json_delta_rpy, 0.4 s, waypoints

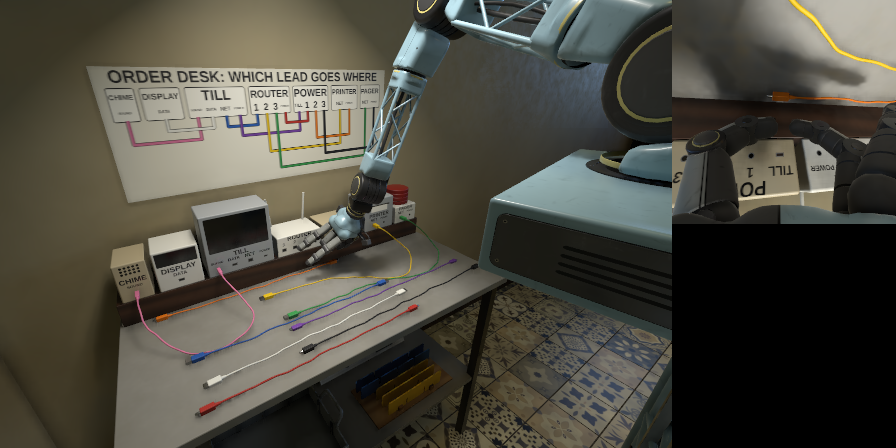R 768 -99 863, 49 5 -87, 7 99 10, 13, tips 0 -20 158, 30 125 157, 0 17 160, -30 125 157. Base. Camera 67 530 1366, 68 -62 -40, -68 -73 -2

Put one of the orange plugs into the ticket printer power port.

{"arm": {"position": {"x": -61.6, "y": 11.4, "z": 7.0}, "rotation": {"roll": -3.0, "pitch": 10.4, "yaw": -24.6}, "thumb": {"thumb_x": 0.0, "thumb_y": -0.4, "thumb_z": -0.9}, "index": {"index_x": 0.0, "index_y": -0.1, "index_z": 0.1}, "middle": {"middle_x": 0.0, "middle_y": -0.7, "middle_z": -0.1}, "ring": {"ring_x": 0.0, "ring_y": 0.1, "ring_z": 0.0}}}
